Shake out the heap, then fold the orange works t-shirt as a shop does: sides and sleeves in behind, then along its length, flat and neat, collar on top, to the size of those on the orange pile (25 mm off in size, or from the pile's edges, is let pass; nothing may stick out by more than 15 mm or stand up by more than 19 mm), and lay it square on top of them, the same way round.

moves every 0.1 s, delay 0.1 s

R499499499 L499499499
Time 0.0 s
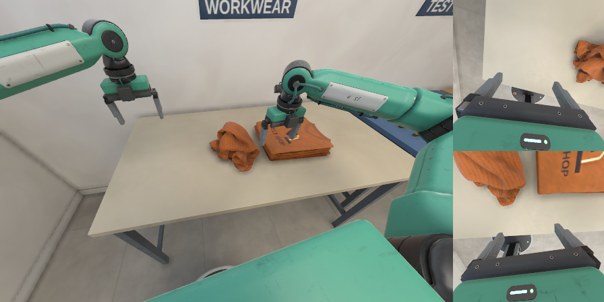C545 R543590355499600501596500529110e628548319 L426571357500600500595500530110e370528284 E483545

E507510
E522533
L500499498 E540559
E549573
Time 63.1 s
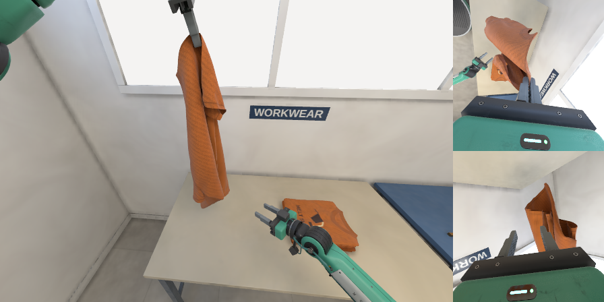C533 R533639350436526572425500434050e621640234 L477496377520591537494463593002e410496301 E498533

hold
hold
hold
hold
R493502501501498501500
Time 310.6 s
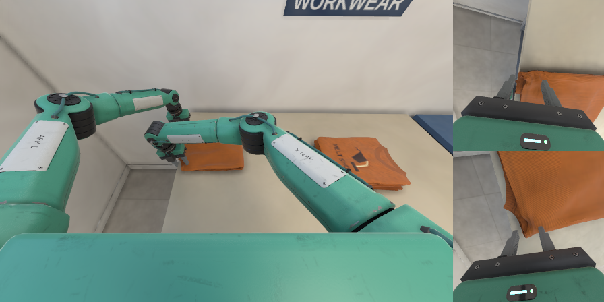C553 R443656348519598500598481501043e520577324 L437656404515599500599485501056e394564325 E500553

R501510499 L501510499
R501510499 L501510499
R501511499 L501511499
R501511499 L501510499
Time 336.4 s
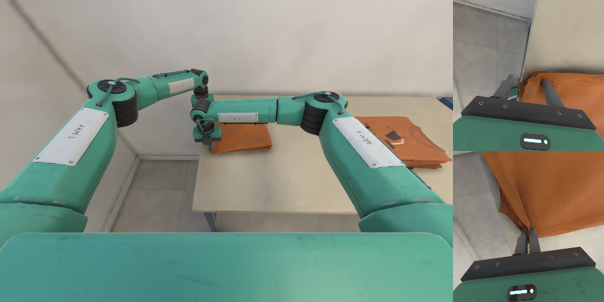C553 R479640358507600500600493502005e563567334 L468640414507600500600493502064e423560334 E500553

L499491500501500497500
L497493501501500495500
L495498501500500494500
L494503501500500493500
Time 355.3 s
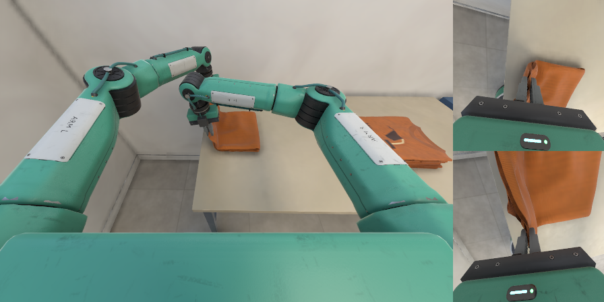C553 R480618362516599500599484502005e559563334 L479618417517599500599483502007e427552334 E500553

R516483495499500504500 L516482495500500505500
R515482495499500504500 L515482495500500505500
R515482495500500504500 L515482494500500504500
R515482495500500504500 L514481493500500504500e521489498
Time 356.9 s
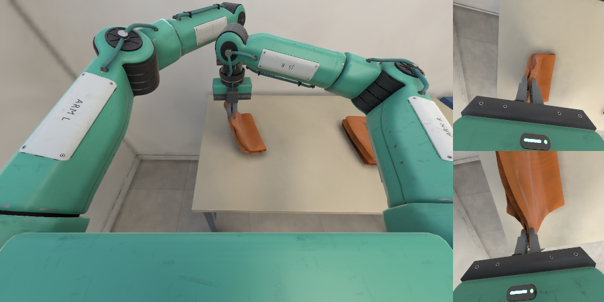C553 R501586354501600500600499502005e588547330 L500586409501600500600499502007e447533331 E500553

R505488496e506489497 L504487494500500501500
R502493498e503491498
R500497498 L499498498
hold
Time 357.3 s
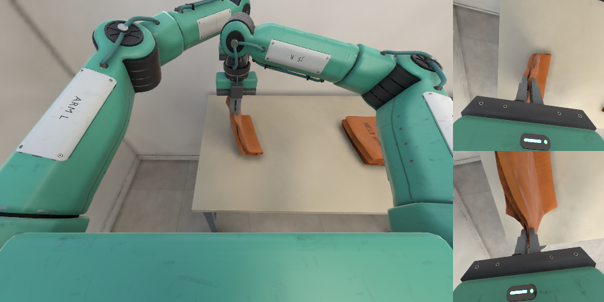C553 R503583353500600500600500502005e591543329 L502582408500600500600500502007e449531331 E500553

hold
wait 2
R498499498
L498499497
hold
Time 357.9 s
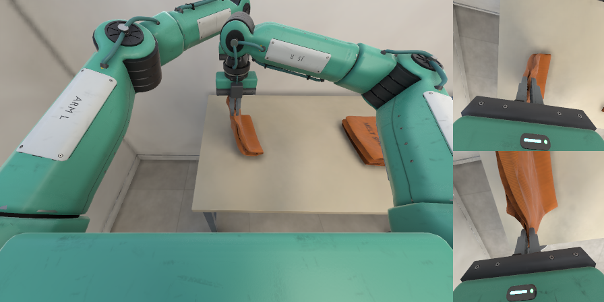C553 R503582353500600500600500502005e591543329 L502582408500600500600500502007e449531330 E500553

hold
L499499498
hold
R499499499
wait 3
R499498499 L499498498
R499493499e500496500 L499493498e504496500
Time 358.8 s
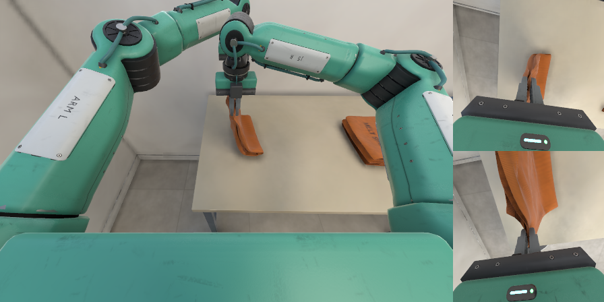C553 R503582353500600500600500502005e591543329 L502582407500600500600500502007e449531330 E500553

R500485499e500488500 L499485498e504487500
R500477498e500479500 L499476498e504480500
R499472498e499476500 L499472497e506478499
R499468498e499474500 L499468498e507477499
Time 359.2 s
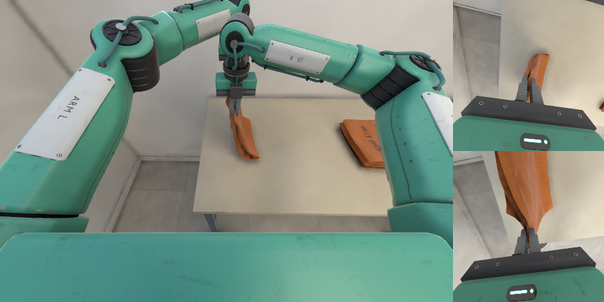C553 R503583353500600500600500502005e591544329 L502582407500600500600500502007e448532330 E500553

R499469499e499474500 L499469498e507478499
R500474499e499477500 L499474498e505480500
R499477499e499479500 L499476498e505481500
R499477499e500479500 L499477498e505481500
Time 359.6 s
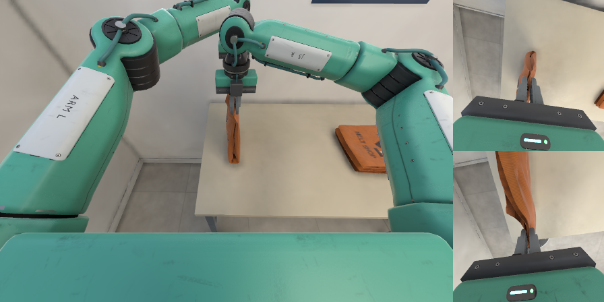C553 R503581353500600500600500502005e591543329 L502581407500600500600500502007e449531330 E500553

R499480499e500479500 L499479498e504481500
R500487498e500487500 L499487498e505488500
Re501496500
hold
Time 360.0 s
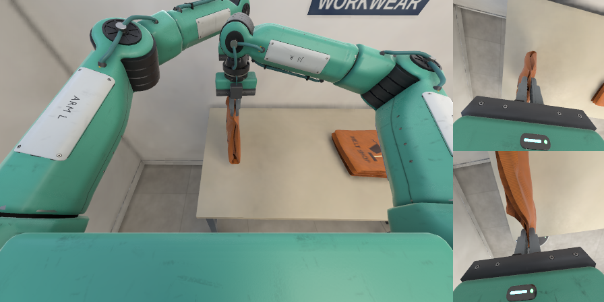C553 R503583353500600500600500502005e591543329 L502582407500600500600500502007e449531330 E500553

hold
hold
hold
R499497493 L498496492
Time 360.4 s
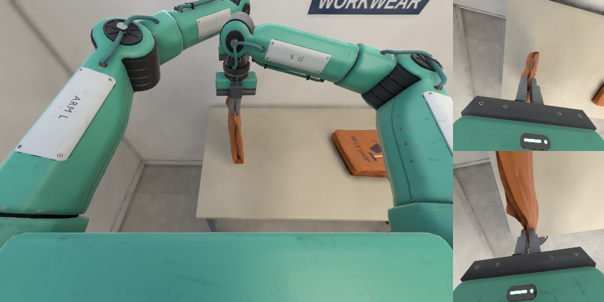C553 R503582352500600500600500502005e591543328 L502582407500600500600500502007e449530330 E500553

R499495488 L499495487
R499493483 L499493482
R499492479 L499492478
R500491477 L499491476
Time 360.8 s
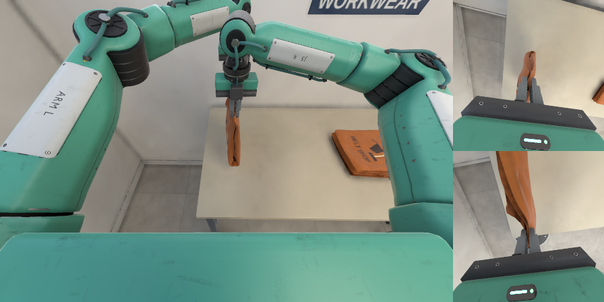C553 R503581348500600500600500502005e592542328 L502581402500600500600500502007e444528330 E500553

R500491476 L499491476
R500491477 L499491477500500500500
R500492477 L499492477e488489497
R500491477e505486496 L500491477
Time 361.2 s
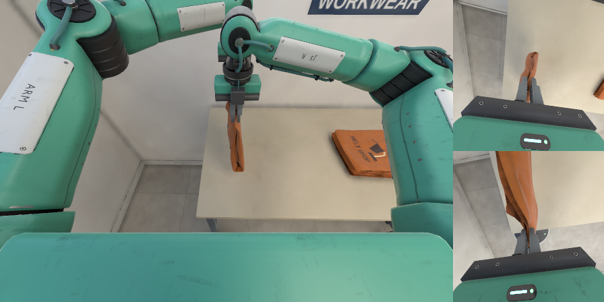C553 R503578339500600500600500502005e593540328 L502578393500600500600500502007e435523329 E500553

R500491477e505478494 L500491477
R500491476e504483495 L500491476
R500492477e503491497 L499492477
R499494482 L499494482
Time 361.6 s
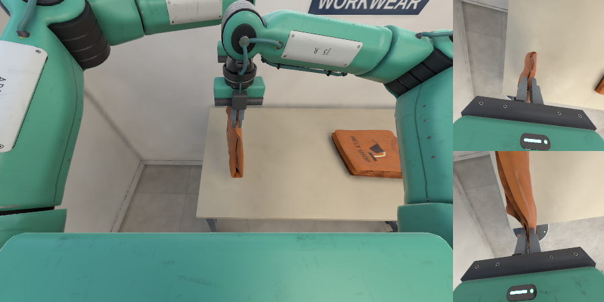C553 R503574329500600500600500502005e594533326 L502574384500600501600500502007e429517327 E500553

R499495488 L500495488
R500497493 L499497493
R500498497500500501500
hold
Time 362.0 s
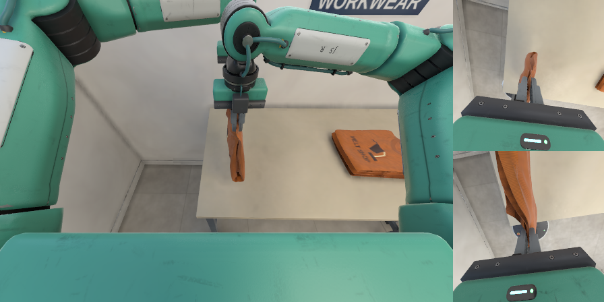C553 R504573325500600500600500502005e595531325 L502573380500600500600500502007e426515326 E500553

hold
hold
hold
L500499499
L501499500
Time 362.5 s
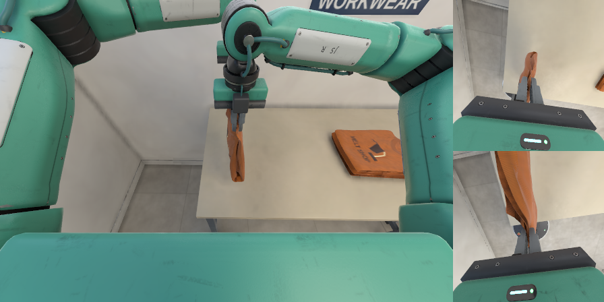C553 R503573325500600500600500502005e595532325 L502573380500600500600500502007e426515326 E500553

hold
hold
hold
L499498498
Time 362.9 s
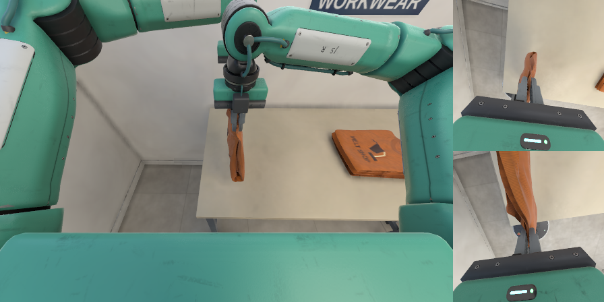C553 R503573325500600500600500502005e595532325 L503573380500600500600500502007e427515326 E500553

hold
hold
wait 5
B502493500
B506480500
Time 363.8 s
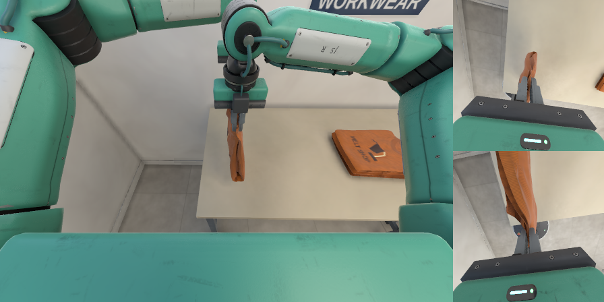C553 R503573325500600500600500502005e595532325 L503573380500600500600500502007e427515326 E500553

B511464501
B513456501
B514455500
B511463500
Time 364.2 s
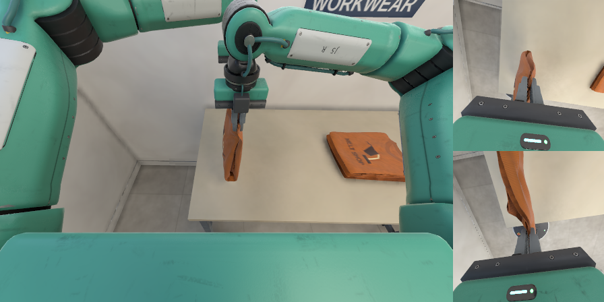C553 R504573326500600500600500502005e597532325 L503573381500600500600500502007e429516327 E500553

B506479500
B503490500
B504487500
B509473501
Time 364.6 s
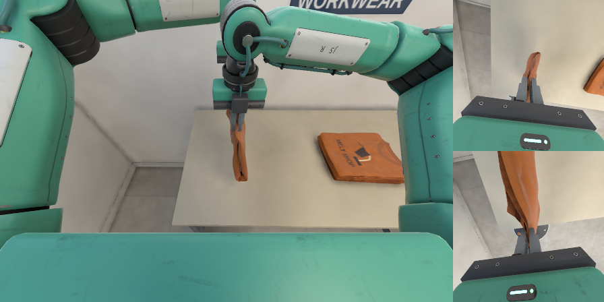C553 R502573325499600500600501502005e592531325 L501573380500600500600500502007e424515325 E500553

B513458500
B517447499
B518441500
B518440501
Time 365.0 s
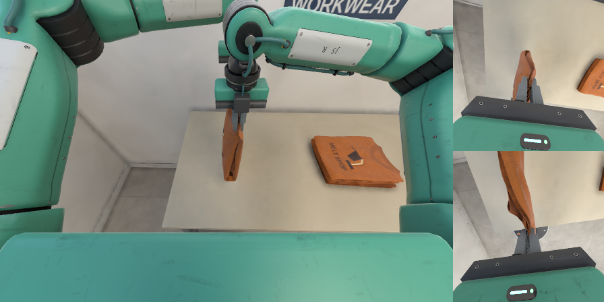C553 R505573326500600500600500502005e597532325 L504573381500600500600500502007e429516327 E500553

B517445501
B515452500
B512462500
B507476500
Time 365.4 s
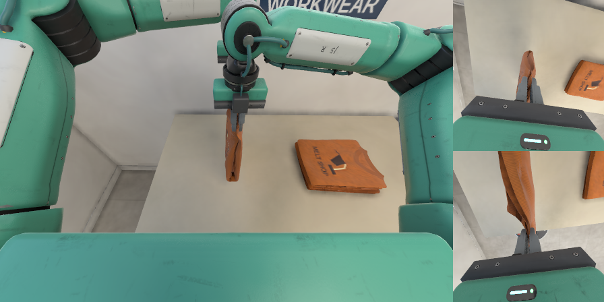C553 R503573325499600500600501502005e594531325 L502573380500600500600500502007e426515326 E500553

B503489500
B501492500
B500484500
B501470500
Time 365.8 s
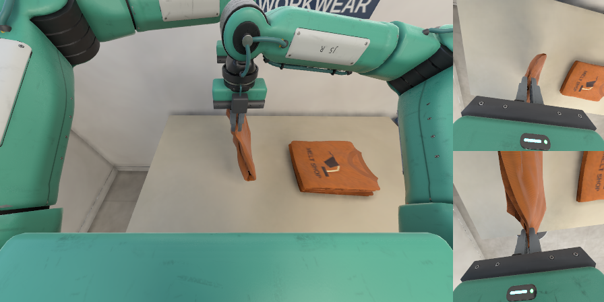C553 R503573325499600500600501502005e594531325 L502573380500600500600500502007e425515326 E500553

B501458501
B501448501
B501441501
B502435501
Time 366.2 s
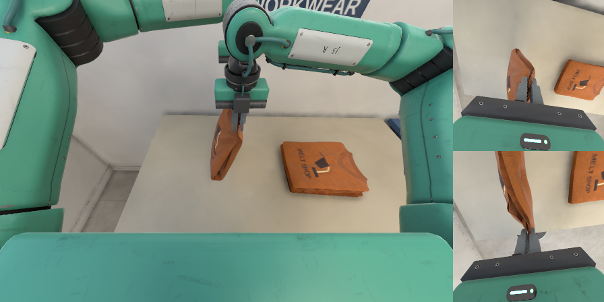C553 R504573325500600500600500502005e596532325 L503573380500600500600500502007e428515326 E500553

B502433501
B501432501
B501434501
B502436501
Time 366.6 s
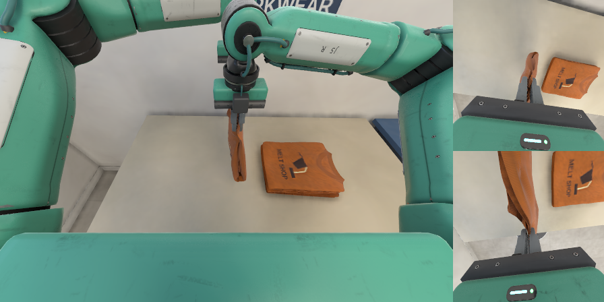C553 R503573325500600500600500502005e595532325 L503573380500600500600500502007e427515326 E500553

R500499498 B502443500
B501451500
B500461501
B500472501
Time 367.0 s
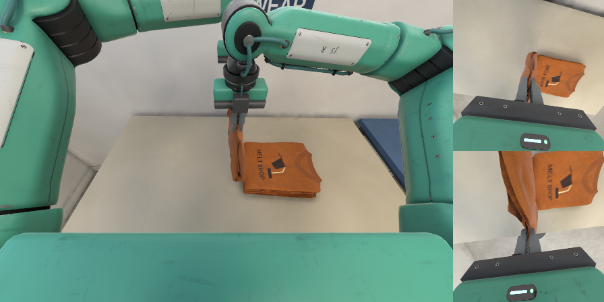C553 R503573325499600500600501502005e594532325 L502573380500600500600500502007e425515326 E500553

B500484500
hold
hold
hold
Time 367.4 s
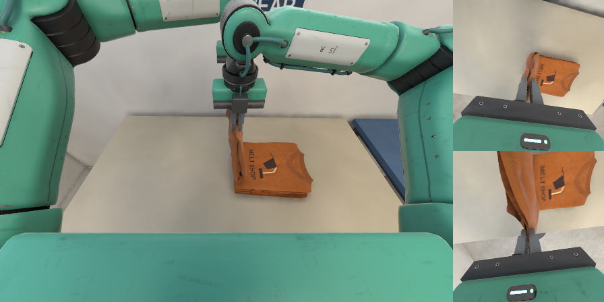C553 R503573325499600500600501502005e593532326 L502573380500600500600500502007e425515326 E500553

hold
hold
hold
hold
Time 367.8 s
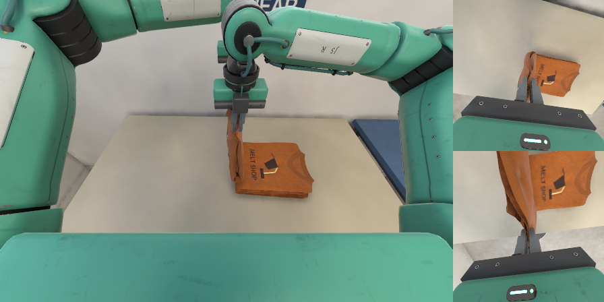C553 R504573325500600500600500502005e595532325 L503573380500600500600500502007e427515326 E500553

hold
hold
hold
hold
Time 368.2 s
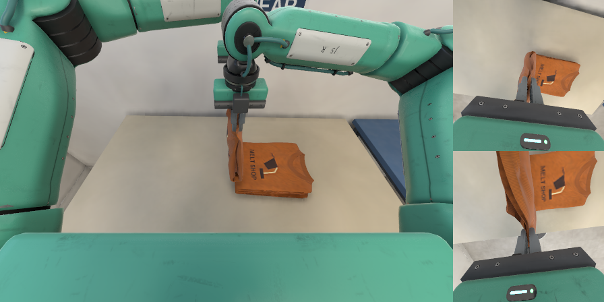C553 R503573325500600500600500502005e595532325 L503573380500600500600500502007e427515326 E500553

hold
hold
hold
hold
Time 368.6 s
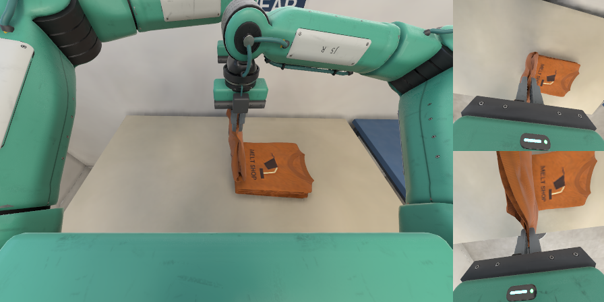C553 R503573325500600500600500502005e595532325 L503573380500600500600500502007e427515326 E500553

hold
hold
hold
hold
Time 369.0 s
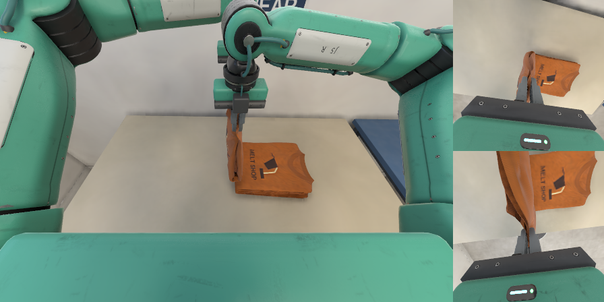C553 R503573325500600500600500502005e595532325 L503573380500600500600500502007e427515326 E500553

hold
hold
hold
hold
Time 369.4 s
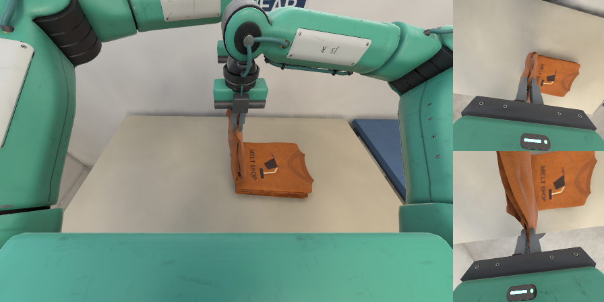C553 R503573325500600500600500502005e595532325 L503573380500600500600500502007e427515326 E500553

hold
hold
hold
hold
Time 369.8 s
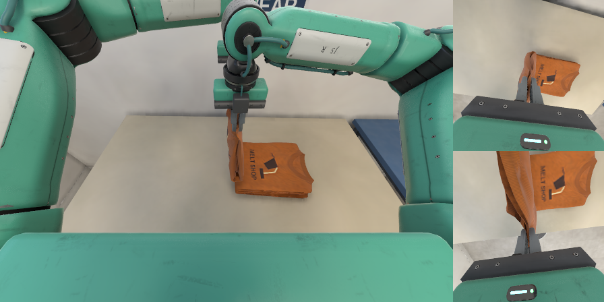C553 R503573325500600500600500502005e595532325 L503573380500600500600500502007e427515326 E500553

R500500497500500503500 L500500497500500503500
R499500496500500506500 L500500496500500506500
R500501494500500509500 L501501494500500509500
R500501493500500511500 L501501493500500511500
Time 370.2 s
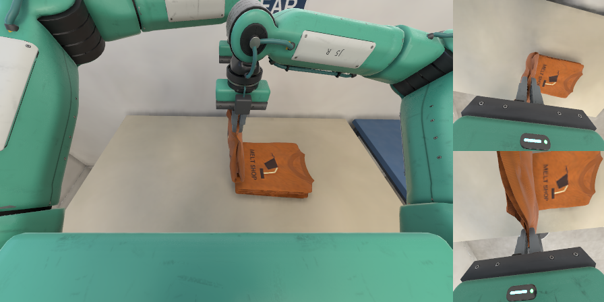C553 R503573325494600500600506502005e597533325 L503573380495600500600505502007e429515326 E500553

R500502493500501512500 L501501493500500512500
R499501493500501512500 L501500493500500512500
R499502493499500512500 L500501493500501512500
R499501493500500512500 L500501493500501512500
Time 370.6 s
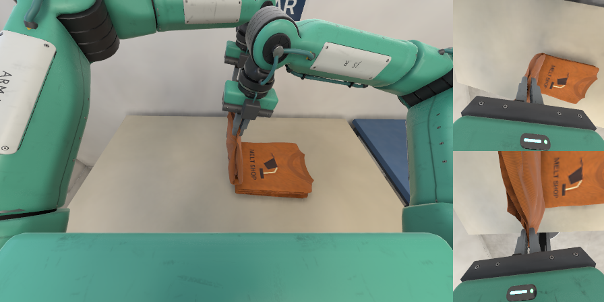C553 R503574322478598500598522501005e604539322 L503574377478598500598522501007e437514326 E500553

R499500494500500510500 L500500494500500510500
R499500495500500507500 L500500495500500507500
L499500497500500504500
R498499498500500501500
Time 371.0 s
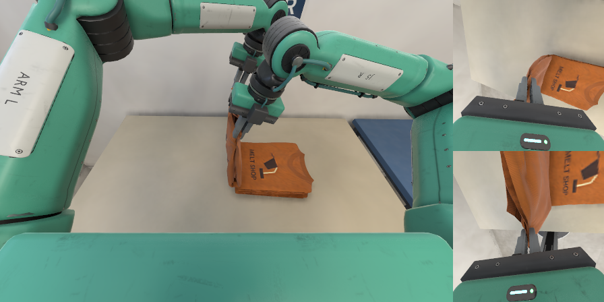C553 R503575320466594500594534501005e611544319 L504575376466594500594534501007e444513325 E500553

hold
R498499499 L498499499
hold
hold
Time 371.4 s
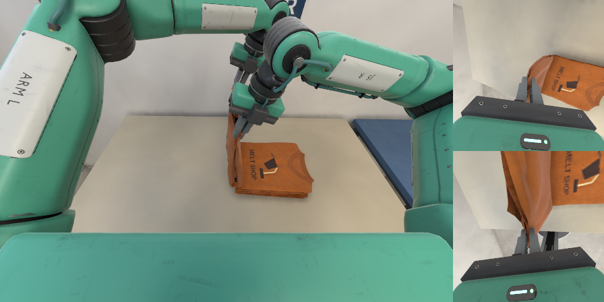C553 R503575320466594500594534501005e612545319 L504575376466594500594534501007e445513325 E500553

hold
R498499499 L498499498
R497499499 L497499498 B500498500
R496499498 L496498499e501499499
R496499498 L496498499 B500497500
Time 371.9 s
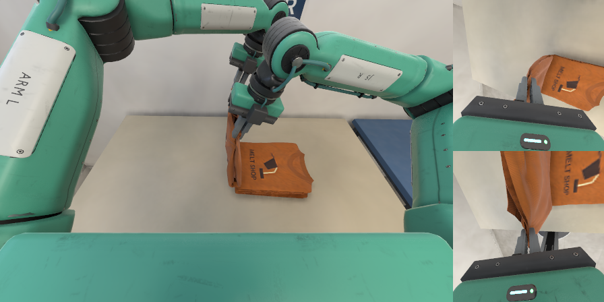C553 R503575321466594500594534501005e611545319 L503575376466594500594534501007e444513325 E500553

R495499499 L496499498 B500496500
R494499499 L494499499 B500495500
R494499499 L493499499 B500494500
R493499498 L492499499 B500494500
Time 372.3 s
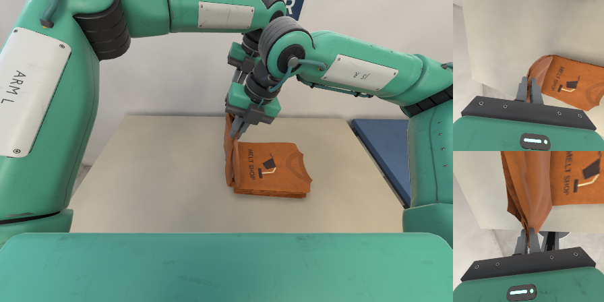C553 R501575321466594500594534501005e609544320 L502575376466594500594534501007e443512325 E500553

R492499498 L492499498 B500493500
R491499498 L492498498 B500492500
R491499499 L491498499 B500491500
R491499499 L490499499 B500491500
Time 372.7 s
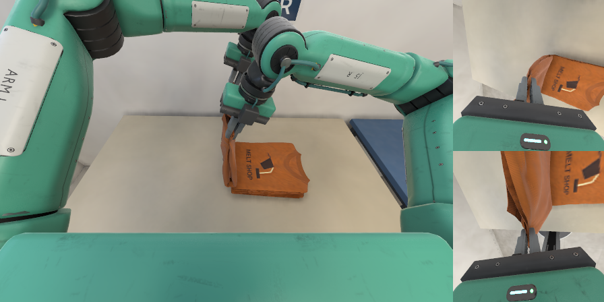C553 R498575320466594500594534501005e607544322 L499575376466594500594534501007e440512325 E500553

R490499499 L489499499 B500490500
R488499499e491496504 L488499499 B500489500
R488499499e491496504 L488499498 B500489500
R488498498 L488499498 B500489500
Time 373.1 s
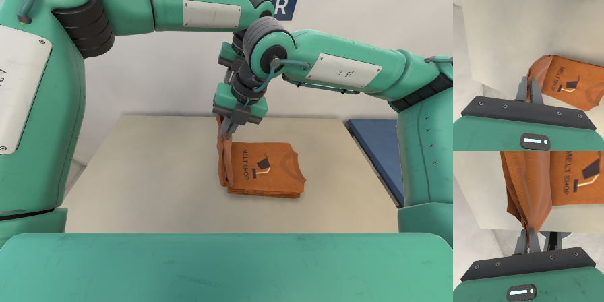C553 R494575320466594500594534501005e603543324 L494575376466594500594534501007e436511325 E500553

R487499498 L487498499 B500488500
R486499499 L486499499 B500487500
R486499499 L486499499e491498499 B500486500
R487499498 L487499498 B500486500
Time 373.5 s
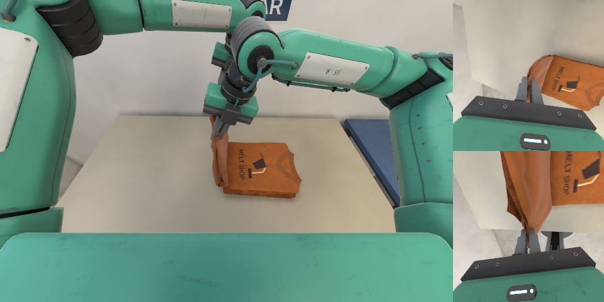C553 R489575320466594500594534501005e598542326 L489575376466594500594534501007e431511324 E500553

R486499498 L486498498 B500485500
R485499499 L485498498 B500485500
R483499499 L484499499 B500484500
R484499499 L484499499 B501484500
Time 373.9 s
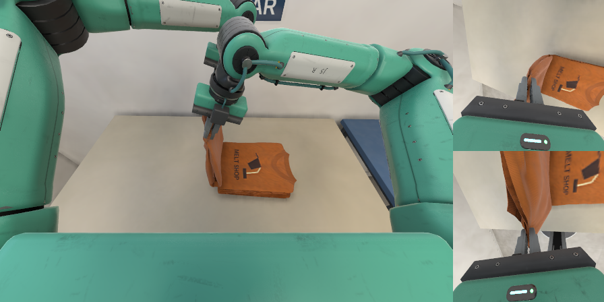C553 R483575320466594499594534501005e592541328 L483575375466594500594534501007e426510324 E500553

R484499498 L483499499 B501484500
R484499499 L483499499 B500484500
R483499498 L484499499e489499498 B500483500
R483498498 L483498498e489498497 B500482500
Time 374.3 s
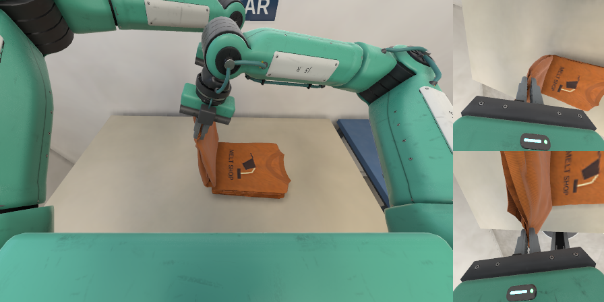C553 R476575320466594499594534501005e585540330 L477575375466594499594534501007e420510323 E500553

R483499498 L483498498 B500482500
R483500499 L483499499 B500482500
R483499499 L483499499 B500482500
R482499499 L482499499 B500482500
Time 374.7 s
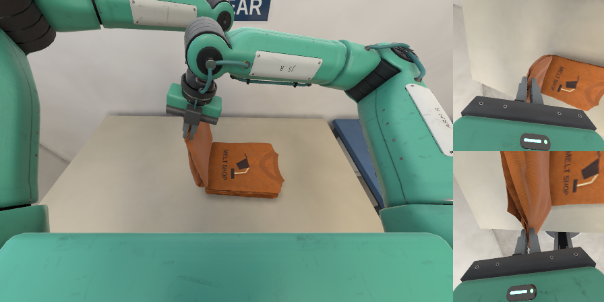C553 R469575320466594499594534501005e578540332 L469575375466594500594534501007e414509321 E500553

R483499499 L483499498 B500482500
R482499498 L483498498 B500482500
R482498498 L482498499 B500481500
R483499498 L482499499e489499496 B500482500
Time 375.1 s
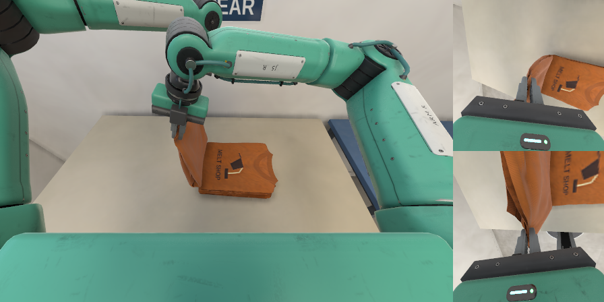C553 R462575320466594499594534501005e570539333 L462575375466594500594534501007e408509320 E500553

R483499498 L483499498 B500482500
R483499499 L483498498 B500482500
R482498499 L482498499 B500481500
R483499499 L483499499 B500482500
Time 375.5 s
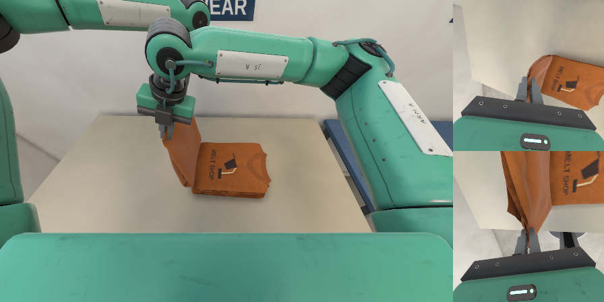C553 R454575320466594499594534501005e563538333 L455575375466594500594534501007e402508317 E500553

R483499498 L484499499 B500482500
R484499498 L484499498 B500482500
R484499498 L483498498 B501482500
R484499499 L484498498 B500483500
